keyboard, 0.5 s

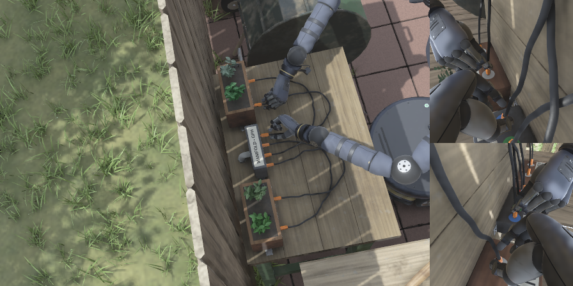R -74 1849 936, -81 58 -14, 17 0 -99, 8, tips 15 31 124, 15 63 125, 6 44 73, -10 40 65, -21 39 59. L -53 1848 807, -81 57 -13, 16 0 -99, 7, tips 16 -31 125, 16 -63 126, 6 -44 73, -10 -41 65, -22 -39 59. Base. Camera 1894, -14 91 39, 99 15 0

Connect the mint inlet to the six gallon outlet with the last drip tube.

R> r1 s1 x6 thumb 0 4 0 index 0 -5 0 L> f3 w1 x7 thumb -1 -6 0 index 1 5 0 middle 0 0 1 ring 0 1 0
